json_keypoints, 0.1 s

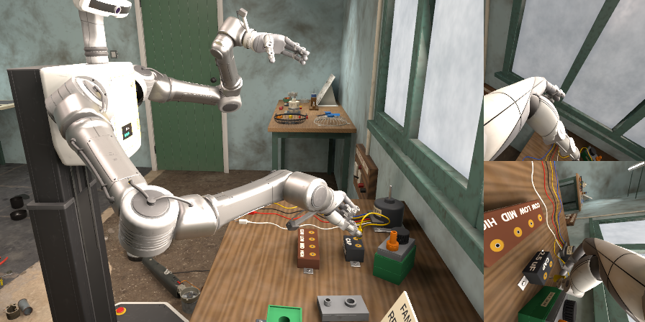R 771 -248 88, 71 -5 -70, 12 99 6, 0, tips 17 38 134, 18 61 135, 7 49 67, -11 47 60. L 625 103 513, 41 -77 -49, -89 -46 -3, 104, tips 9 10 133, 25 -112 135, 7 -113 135, -11 -113 131. Base. Camera 508 -1086 547, -3 95 -30, 100 3 -2
{"right": {"points": [685.6, -242.3, 172.7, 769.3, -258.2, 87.6, 771.9, -238.0, 88.7], "thumb": [16.6, 38.5, 134.0], "index": [18.4, 60.8, 135.1], "middle": [6.9, 49.2, 67.2], "ring": [-10.8, 47.2, 60.2]}, "left": {"points": [575.7, 194.7, 571.9, 570.4, 74.2, 511.2, 680.3, 130.9, 515.3], "thumb": [8.8, 9.9, 133.1], "index": [24.9, -112.5, 134.8], "middle": [6.5, -112.5, 135.3], "ring": [-11.4, -113.3, 131.3]}, "base": [0.0, 0.0, 0.000]}

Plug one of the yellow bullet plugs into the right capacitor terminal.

{"right": {"points": [685.1, -238.9, 167.5, 768.7, -254.6, 82.4, 771.2, -234.8, 83.5], "thumb": [19.5, 57.3, 127.1], "index": [20.9, 43.2, 127.6], "middle": [6.8, 49.3, 67.3], "ring": [-10.8, 46.7, 59.7]}, "left": {"points": [575.6, 194.6, 571.9, 570.4, 74.1, 511.2, 680.3, 130.7, 515.3]}, "base": [0.1, 0.0, 0.000]}
